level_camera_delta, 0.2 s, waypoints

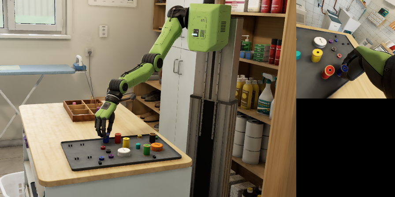R -159 529 1481, -2 100 -2, -50 -3 -87, 20, tips 14 27 125, 24 63 126, 6 60 126, -10 40 64. Base. Camera 574, 1 24 97, 100 -5 0

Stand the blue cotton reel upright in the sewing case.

R500482501501500499485t502510498i499493499m500497499r500500497 B500500500
